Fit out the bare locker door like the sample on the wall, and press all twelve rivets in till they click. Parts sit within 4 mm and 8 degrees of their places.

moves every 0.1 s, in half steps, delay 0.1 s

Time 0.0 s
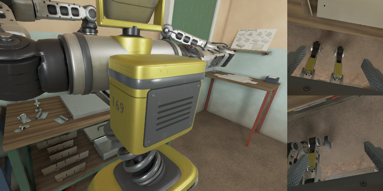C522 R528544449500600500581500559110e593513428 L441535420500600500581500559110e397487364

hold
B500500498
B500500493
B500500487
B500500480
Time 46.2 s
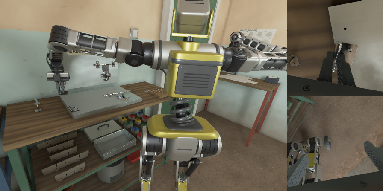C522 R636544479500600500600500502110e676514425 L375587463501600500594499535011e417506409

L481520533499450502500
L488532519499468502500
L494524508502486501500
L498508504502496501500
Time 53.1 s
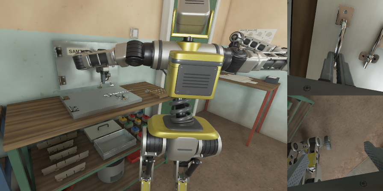C522 R636544479500600500600500502110e676514425 L428584514500600500564500423008e423532442

hold
hold
L501512498501498498500
L504524497
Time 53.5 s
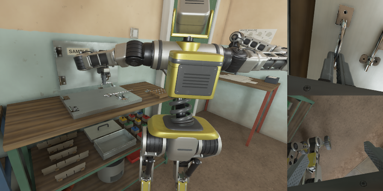C522 R636544479500600500600500502110e676514425 L429585515499600500563500422008e423533443

L502528496
L500524500
L500518500
L500512500
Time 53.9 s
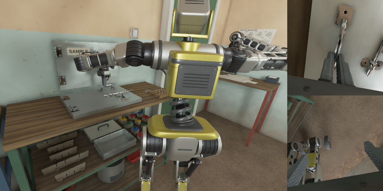C522 R636544479500600500600500502110e676514425 L429591514500600500564500423008e423534442

hold
hold
hold
L502500501500500500514
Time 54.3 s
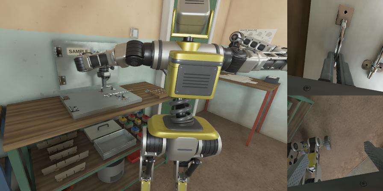C522 R636544479500600500600500502110e676514425 L429592514500600500564500423008e423535442

hold
hold
hold
L505488503500504500500
L517468506500508500500
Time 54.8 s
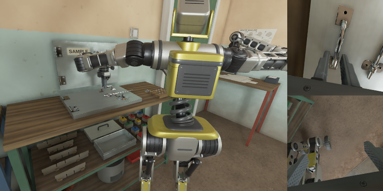C522 R636544479500600500600500502110e676514425 L429592514500600500564500423022e423535443

L546464516500524500500e506492519
L586480530500544500500
L613498541500558500504
L623508544500564500500
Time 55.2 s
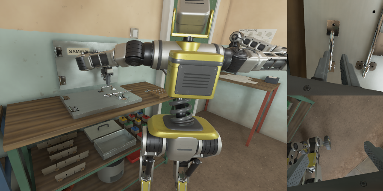C522 R636544479500600500600500502110e676514425 L439586518500600500549500413022e425534447

L625512545500566500500
L625512545500566500500
L625512545500566500500
L625512545500564500500
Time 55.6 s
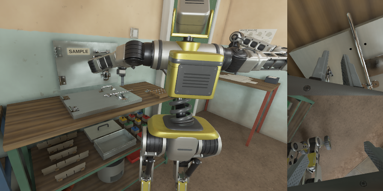C522 R636544479500600500600500502110e676514425 L466589527500600500503500400026e437540462

L625512545500564500500
L625512545501566498500
L623514544501564498500e592492557
L620516542502562501500
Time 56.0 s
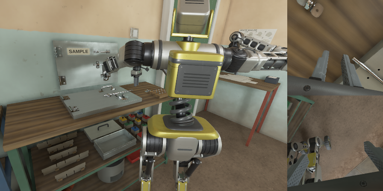C522 R636544479500600500600500502110e676514425 L493591537500600499456500410026e454542476

L601522535502552501500
L567530523501534498500
L532528512501518498500
L509516504
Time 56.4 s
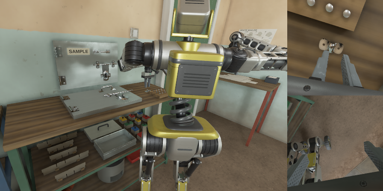C522 R636544479500600500600500502110e676514425 L514596544500600499426499433026e473540485

hold
hold
hold
L501520503
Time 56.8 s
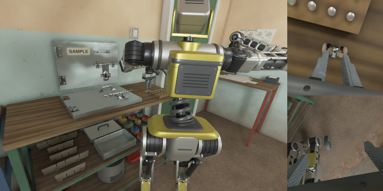C522 R636544479500600500600500502110e676514425 L515598545500600500424500435026e475541485

L501536503
L502534501
L500516500
L500506500
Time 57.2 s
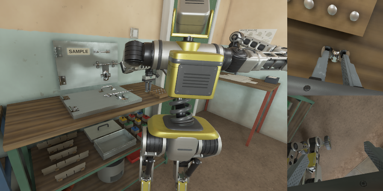C522 R636544479500600500600500502110e676514425 L515603545500600500424500435026e476543484

L499502502502500501474
L500500500
hold
hold
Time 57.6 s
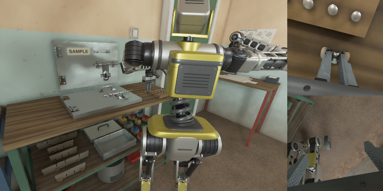C522 R636544479500600500600500502110e676514425 L515604545500600501424501435015e476543484

L498496499
L493482496500492500500
L483466489500482500500
L465466476498466499500
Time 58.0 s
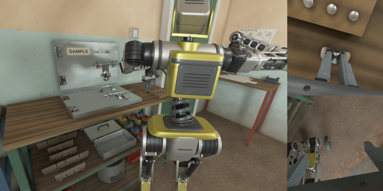C522 R636544479500600500600500502110e676514425 L514602544500600501427501432015e475543484

L448474465498450499500
L437480460498440499500
L436482459500436500500
L435484456497434501500
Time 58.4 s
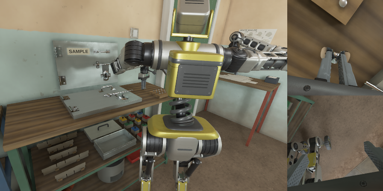C522 R636544479500600500600500502110e676514425 L503596537500600501457501410015e462544480

L435484456497434501500e437498461
L437484457500436500500
L437486455500436500500
L435486456498434499500
